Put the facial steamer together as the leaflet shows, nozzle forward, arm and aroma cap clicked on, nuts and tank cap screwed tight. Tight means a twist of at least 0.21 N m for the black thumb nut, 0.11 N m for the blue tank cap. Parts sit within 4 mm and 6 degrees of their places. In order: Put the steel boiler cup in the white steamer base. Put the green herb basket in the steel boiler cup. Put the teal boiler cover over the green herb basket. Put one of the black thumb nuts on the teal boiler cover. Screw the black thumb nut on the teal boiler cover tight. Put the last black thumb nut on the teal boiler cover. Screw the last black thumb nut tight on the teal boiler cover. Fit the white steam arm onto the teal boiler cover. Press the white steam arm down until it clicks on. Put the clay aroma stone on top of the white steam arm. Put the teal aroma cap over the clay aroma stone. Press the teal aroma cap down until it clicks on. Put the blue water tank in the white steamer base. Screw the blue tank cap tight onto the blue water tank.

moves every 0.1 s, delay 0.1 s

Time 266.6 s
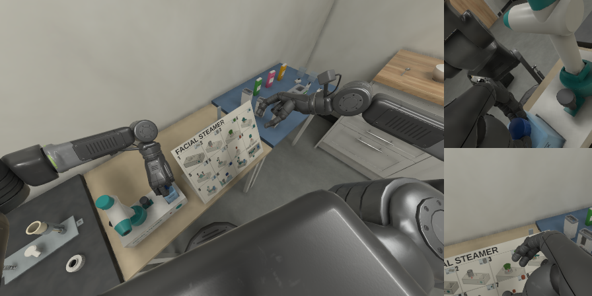C554 R536586344431571483476500597044t515517625i524576626m507576625r490540566l479539559e631558273 L446635302500600500462500593024t515474624i524436625m506433626r490457556l478459551e392564272 E477554

L500499500500497500500t500499500i500500501m500501500
L500499499500491500500t500501500i500499500m500499500
L500499499500481499500t500502500i500498500m500498500
L499500499500469499500t500502499i500497499m500498499
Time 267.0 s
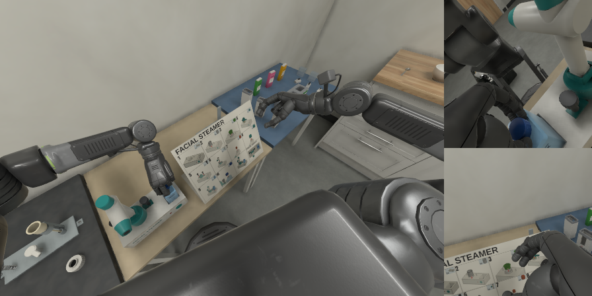C554 R536586344431571483476500597044t515517625i524576626m507576625r490540566l479539559e631558273 L446634302499600500454500589028t515476624i524434626m506431626r490457556l478459551e391564271 E477554

L499500499500458500500t500502500i500497500m500497500e476500472
L498500499500450500500t500503500i500497500m500497500
L499499500501447500500
L499499499500446500500t500501500e474495460
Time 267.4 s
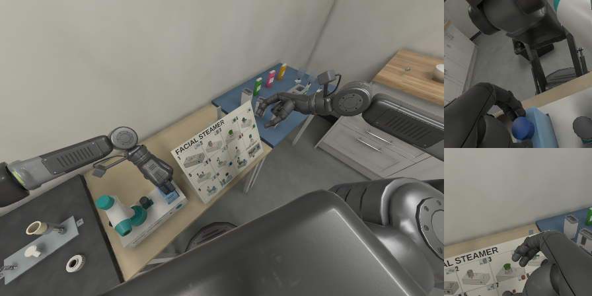C554 R536586344431571483476500597044t515517625i524576626m507576625r490540566l479539559e631558273 L446635302500600500412500547034t515479624i524431625m506428626r490457556l478459551e383565260 E477554

L499499499500446500500t500499500i500498500r500501502l501502503
L499499500501449499500t500499500i500498500r500502506l500502505
L499499500501455499500r500501504l500501504
L500499499500461500500l500500502e492488484
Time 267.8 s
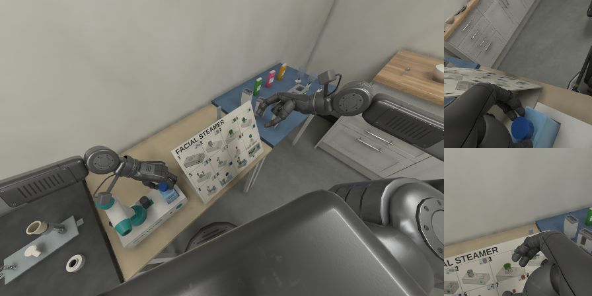C554 R536586344431571483476500597044t515517625i524576626m507576625r490540566l479539559e631558274 L446634302500600500403500476035t515478624i524428625m506427626r490459560l478461555e374563245 E477554

L500500499500463500500r500502503l501500502
L500500499500464499500r500502504e497509485
L500500499500462499500e498527480
L499500500500459500500r500500502l500500502
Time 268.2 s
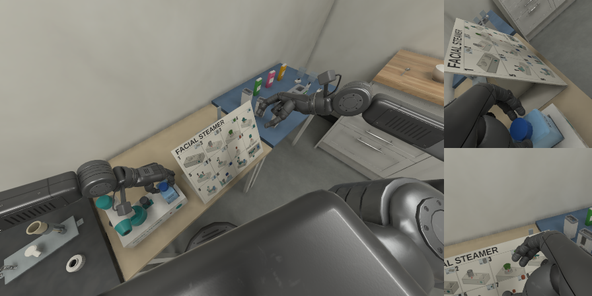C554 R536586344431571483476500597044t515517625i524576626m507576625r490540566l479539559e631558273 L446635301500600499428500431036t515478624i524428625m506427626r490461564l479461557e371561239 E477554

L498499501500455501500
L498499502501451500500r500499501l500500502
L499499502501448500500r500499501
L499499502501450500500
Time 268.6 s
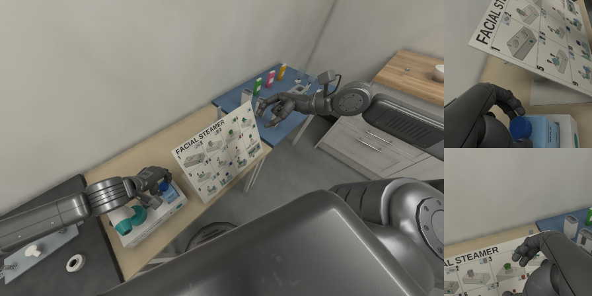C554 R536586344431571483476500597044t515517625i524576626m507576625r490540566l479539559e632558274 L446635302500600500484500401036t515478624i524428625m506427626r490460565l478461559e374575235 E477554

L500499501500466501500e518523522
hold
hold
L498501500
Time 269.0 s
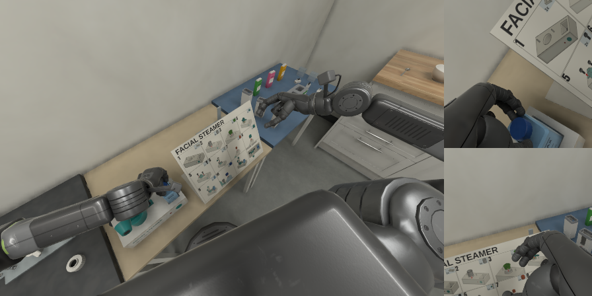C554 R536586344431571483476500597044t515517625i524576626m507576625r490540566l479539559e631558273 L446634302500600500522500403036t515478624i524428625m506427626r490460566l478461559e380585242 E477554

L498500500500500500500
Lt500495500i500505500m500506499
L499500500500501500500
L499500500500503500500i500505500m500505500
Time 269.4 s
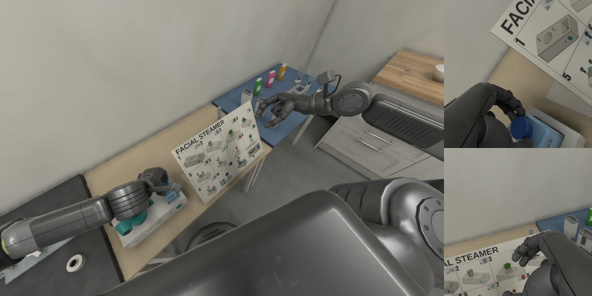C554 R536586344431571483476500597044t515517625i524576626m507576625r490540566l479539559e631558274 L446635302500600500522500403030t515476624i524431625m506431625r490460566l478461559e380585242 E477554

L499500500500505500500t500501500i500505500m501500500
L499500500500509500500t499500500i499500500
L499500500500514500500t500492498i499503499m500504498r500500499l500500499
L498500500500522500500t501484496i499505498m499508497r500500497l500500497
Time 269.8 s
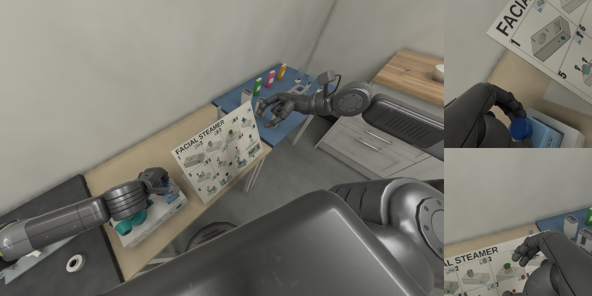C554 R536586344431571483476500597044t515517625i524576626m507576625r490540566l479539559e631558274 L446635302500600500510500400028t515475624i524433625m507432625r490460566l478461559e378583240 E477554

L499500499499530499500l501500497
L499500499499536499500t501486497i499506499r500500497e485473487
L499500500500539499500t501484496i499508498m500508498r500500497l501499498
L499500500500538500500t501483495i499509498m500509497l501499498
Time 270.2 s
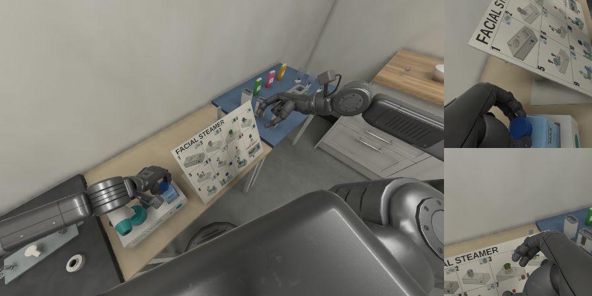C554 R536586344431571483476500597044t515517625i524576626m507576625r490540566l479539559e631558274 L446635302500600499470499405025t516473624i524434625m506432625r490460563l479461556e374575236 E477554

L499499500500538500500t501482495r500500497l500500498
L499499500500538499500m500509497l500500498
L499500500500537499500r500499497l500500498
L499499500500533500500
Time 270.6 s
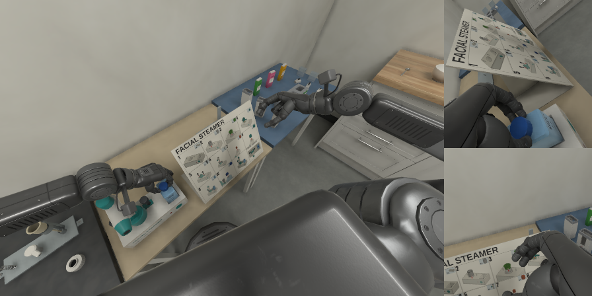C554 R536586344431571483476500597044t515517625i524576626m507576625r490540566l479539559e631558274 L446634302500600500426500433025t517473624i524434625m506433625r490460559l479460553e371565236 E477554

L500499500500526500500t499482494r500499498l500499498
L500499500500517499500e503497509
Lt496482494r499499499
L499499499500503500500
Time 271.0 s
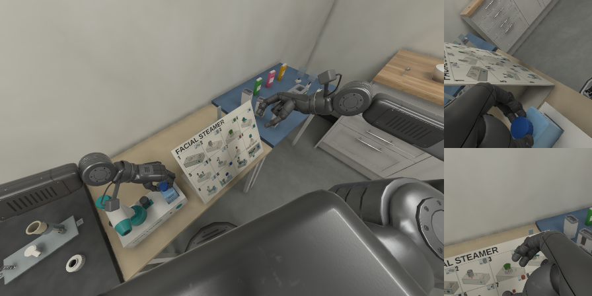C554 R536586344431571483476500597044t515517625i524576626m507576625r490540566l479539559e632558273 L446634302500600500409500459024t519473624i524434625m505434625r490459557l478459551e372561241 E477554

L500499499t494482495i499509497r499499499
L499499500500500500500
hold
hold
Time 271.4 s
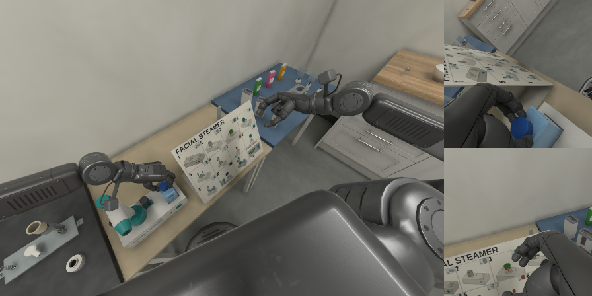C554 R536586344431571483476500597044t515517625i524576626m507576625r490540566l479539559e632558274 L446634302500600500408500460024t518473624i524434625m505434625r490458556l478459551e372561242 E477554

hold
Lt494482495i499508498r500499499l500499500
L500500500t494480494i499509498
L500500500500506500500t494478493i499510497m501509497
L501499500500512500500
L501499500500512500500
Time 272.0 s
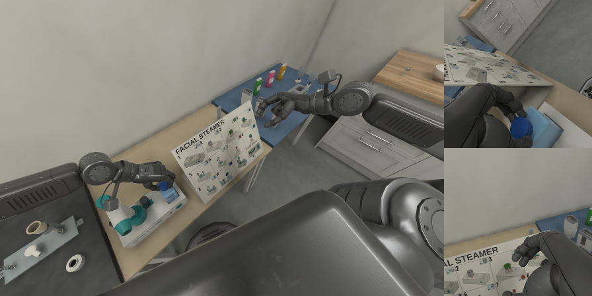C554 R536586344431571483476500597044t515517625i524576626m507576625r490540566l479539559e632558274 L446634302500600500408500462024t517473624i524435625m506433625r490457556l478458551e373561242 E477554

hold
hold
hold
L499499500500495500500t496486496i499506498m500506498
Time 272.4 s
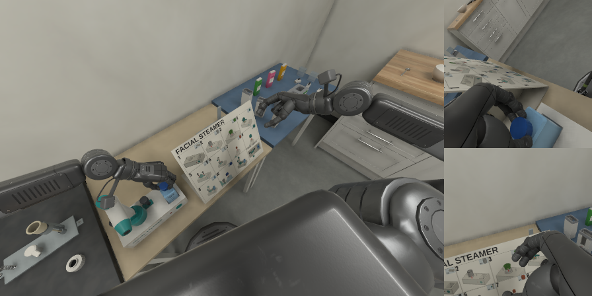C554 R536586344431571483476500597044t515517625i524576626m507576625r490540566l479539559e632558273 L446634302500600500404500471024t517473624i524435625m506433625r490457556l478458551e373562243 E477554

L499499500500490499500t499498500i500501500m500501500
L499499499500490499500t500501500i500499500m500499500
L500499499500493500500t501501500i500498500m500499500
L500499500500496500500t501501500i500498500m500499500
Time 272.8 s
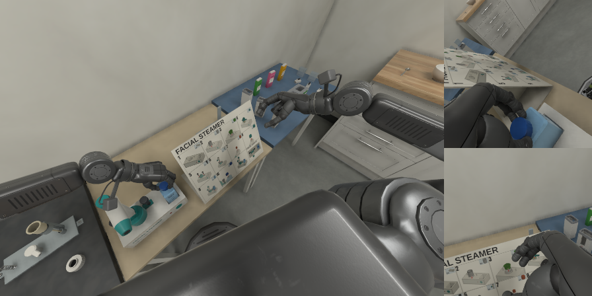C554 R536586344431571483476500597044t515517625i524576626m507576625r490540566l479539559e631558274 L446634302501600500408501462027t516475624i525434625m506432626r490457556l478458551e372561242 E477554

Lt500502500i500497500m500498500
L499500500t500503500i500497500m500497500
hold
hold
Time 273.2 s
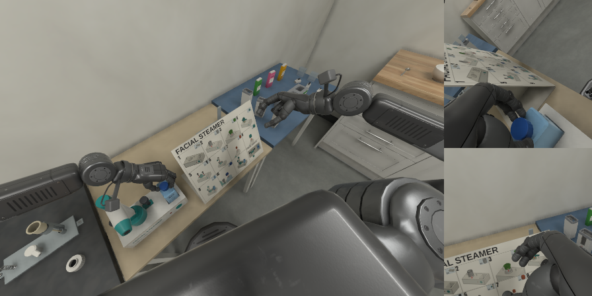C554 R536586344431571483476500597044t515517625i524576626m507576625r490540566l479539559e631558274 L447634302501600500409501458034t517478624i525430625m507429626r490457556l478458551e372561241 E477554

hold
L499500500500501500500i500499500r500500501
L499499500t499504500i500494500m500496500r500501502l500500503
L499496500r500502506l501502505
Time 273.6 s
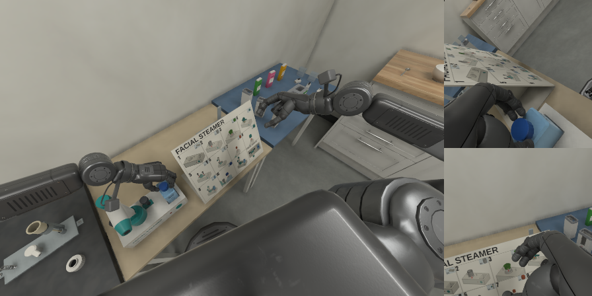C554 R536586344431571483476500597044t515517625i524576626m507576625r490540566l479539559e631558274 L446634302500600500409500459037t517480624i525428625m507427626r490457557l478458552e372561241 E477554

L499492500500499500500t499504500i499495500m500496500r500501504l501503506
L499480499499499500500t499502500r501503504e498487499
L500468499498500499500r500502503l500500502
L501456497495500498500r500501503l500500502
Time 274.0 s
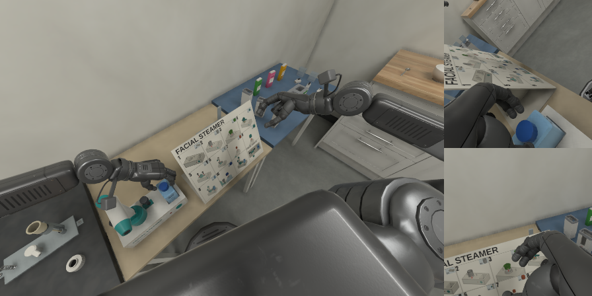C554 R536586344431571483476500597044t515517625i524576626m507576625r490540566l479539559e632558274 L447627302501600499409500458045t516483624i524423625m507423626r490461563l478461558e372557241 E477554

L501451495491500496500
L501447494489500495500r500500502
L502447494487500494500r500499502e500479502
L502448494487500495500
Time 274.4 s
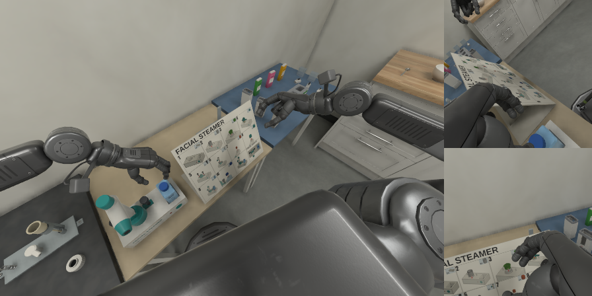C554 R536586344431571483476500597044t515517625i524576626m507576625r490540566l479539559e632558274 L448606299507599485409501458045t516483624i524423625m507423626r490461565l478461559e371549240 E477554

L502448494487500495500
L503453492485501493500
L503461491483501492500
L502477492484500493500
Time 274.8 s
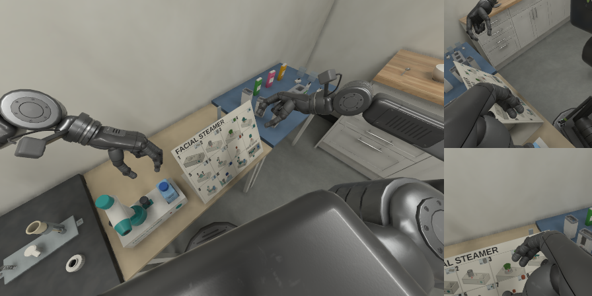C554 R536586344431571483476500597044t515517625i524576626m507576625r490540566l479539559e631558274 L450586295516592465409501459045t516483624i524423625m507423626r490460566l478461559e372544242 E477554

L501491494487500495500e503500507
L501499496492500497500e502501505
Le501499502
L499500500
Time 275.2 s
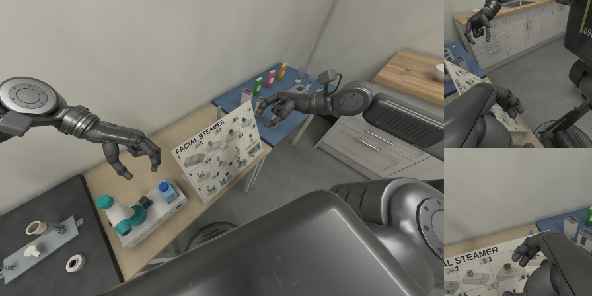C554 R536586344431571483476500597044t515517625i524576626m507576625r490540566l479539559e632558273 L451584293521587455409500459045t515483624i524423625m507423626r490460566l478461559e373544244 E477554

hold
hold
hold
hold
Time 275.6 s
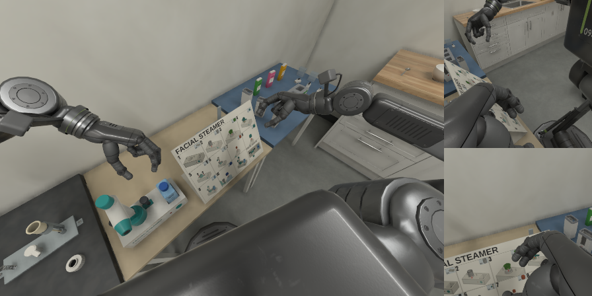C554 R536586344431571483476500597044t515517625i524576626m507576625r490540566l479539559e631558274 L450584293521587455409500459045t515483624i524423625m507423626r490460566l478461559e373544244 E477554

hold
hold
hold
hold
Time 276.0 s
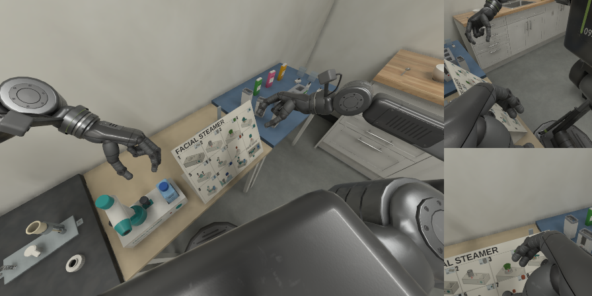C554 R536586344431571483476500597044t515517625i524576626m507576625r490540566l479539559e631558273 L450584293521587455409500459045t515483624i524423625m507423626r490460566l478461559e373544244 E477554

done
